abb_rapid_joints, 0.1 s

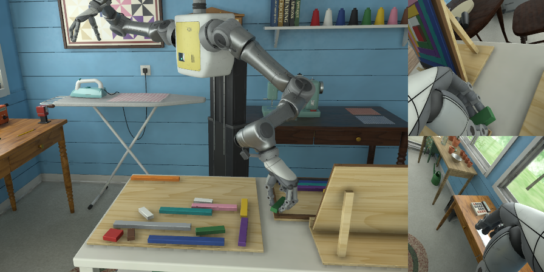R joints 51 85 -12 118 -97 94 -137, 495 -329 548, 0 0 -100, 100 0 0, 104, tips 9 -10 133, 25 112 135, 7 113 135, -11 113 131. L joints -26 52 9 96 26 -84 107, 251 751 65, 4 -13 -99, 35 -93 13, 19, tips 16 -33 134, 25 -68 135, 7 -67 135, -11 -45 65. Torso joints 867. Base. Camera 947 1423 604, -51 -80 -31, -84 54 -2
T_ROB_R: MoveAbsJ [51.0,85.4,-12.0,117.9,-96.7,94.0,-137.1], vmax, fine, tool0;
T_ROB_R: g_MoveTo 103.7;
T_ROB_R: Set_thumb [8.8,-10.0,133.1];
T_ROB_R: Set_index [24.9,112.2,134.9];
T_ROB_R: Set_middle [6.5,112.7,135.3];
T_ROB_R: Set_ring [-11.4,113.1,131.3];
T_ROB_L: MoveAbsJ [-25.7,52.4,8.9,95.9,25.9,-83.8,107.2], vmax, fine, tool0;
T_ROB_L: g_MoveTo 18.6;
T_ROB_L: Set_thumb [15.6,-32.7,134.1];
T_ROB_L: Set_index [25.4,-67.6,135.2];
T_ROB_L: Set_middle [7.2,-67.5,134.8];
T_ROB_L: Set_ring [-10.8,-44.7,65.4];
Set_torso [866.8];
Set_base [0.0,0.0,0.0];

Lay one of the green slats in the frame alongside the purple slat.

T_ROB_R: MoveAbsJ [51.1,85.4,-12.0,117.9,-96.8,94.0,-137.1], vmax, fine, tool0;
T_ROB_L: MoveAbsJ [-34.0,52.1,11.9,100.4,27.9,-76.2,99.7], vmax, fine, tool0;
T_ROB_L: g_MoveTo 3.6;
T_ROB_L: Set_thumb [15.5,-37.3,133.1];
T_ROB_L: Set_index [25.0,-65.2,134.6];
T_ROB_L: Set_middle [7.1,-65.3,134.1];
T_ROB_L: Set_ring [-10.8,-44.7,65.7];
Set_base [-0.1,0.2,0.0];
